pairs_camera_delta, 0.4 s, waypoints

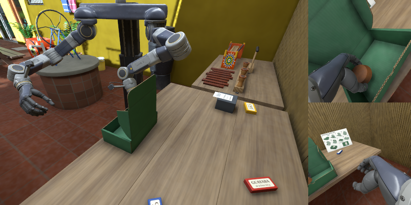R -487 18 676, 75 57 35, 7 45 -89, 42, tips 15 19 124, 21 75 125, 4 75 125, -12 76 122, -28 78 109. L -93 74 804, -1 84 54, -62 -43 66, 61, tips 15 -8 124, 24 -82 126, 7 -84 126, -11 -43 56, -22 -42 51. Base. Camera 1334, 1 -85 -53

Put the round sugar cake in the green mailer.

R: position x=+1 y=+0 z=+0 rotation rx=-0.2 ry=+0.2 rz=-0.3 grip=-1 thumb thumb_x=+0 thumb_y=+0 thumb_z=+0 index index_x=+0 index_y=+1 index_z=+0 middle middle_x=+0 middle_y=+0 middle_z=+0 ring ring_x=+0 ring_y=+0 ring_z=+0 little little_x=+0 little_y=+0 little_z=+1 | L: position x=+0 y=+30 z=+20 rotation rx=-0.3 ry=+0.3 rz=+0.3 grip=-15 thumb thumb_x=+1 thumb_y=-10 thumb_z=-1 index index_x=+0 index_y=+5 index_z=+0 middle middle_x=+0 middle_y=+7 middle_z=-1 ring ring_x=+1 ring_y=+0 ring_z=+0 little little_x=+1 little_y=+1 little_z=+1 | base forward=+0 left=+0 turn_left=-0.1
